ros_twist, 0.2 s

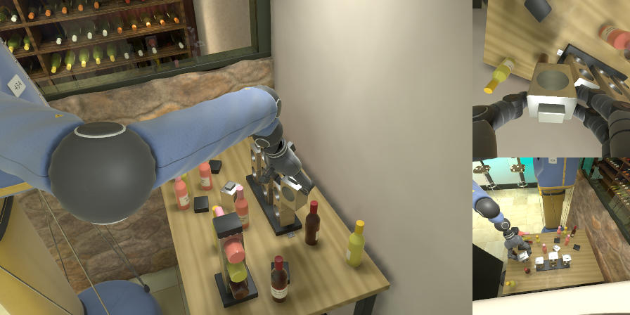R 819 -355 289, 36 17 -91, -40 92 2, 62, tips 0 -42 176, 15 42 178, -15 42 178. Base. Camera 464 -1070 1010, 20 77 -61, 95 -31 -8

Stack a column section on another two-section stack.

twist: {linear: {x: 0.030, y: 0.212, z: 0.074}, angular: {x: 0.00, y: 0.00, z: -0.64}}
gripper: {position: 0.047}
thumb: {thumb_x: 0.000, thumb_y: 0.000, thumb_z: 0.000}
index: {index_x: 0.000, index_y: 0.000, index_z: 0.000}
middle: {middle_x: 0.000, middle_y: 0.000, middle_z: 0.000}
cmd_vel: {linear: {x: 0.000, y: 0.000}, angular: {z: 0.00}}
